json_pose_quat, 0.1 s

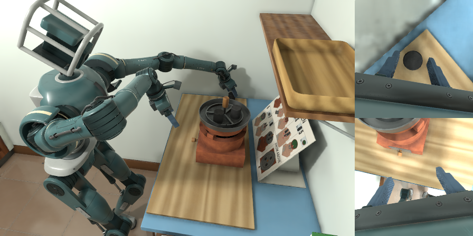R 407 32 264, 39 18 -90, 40 -91 -1, 90. L 659 567 72, 40 30 -87, 59 -81 0, 58. Base. Camera 574 -750 876, -15 78 -61, 98 17 -2
{"right": {"position": [0.407, 0.032, 0.264], "rotation": [0.049, -0.955, -0.201, -0.213], "gripper": 0.090}, "left": {"position": [0.659, 0.567, 0.072], "rotation": [0.081, -0.919, -0.298, -0.244], "gripper": 0.058}, "base": [0.000, 0.000, 0.000]}

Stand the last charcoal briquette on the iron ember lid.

{"right": {"rotation": [0.049, -0.955, -0.200, -0.213]}, "left": {"position": [0.659, 0.567, 0.062], "rotation": [0.082, -0.919, -0.298, -0.245], "gripper": 0.018}}
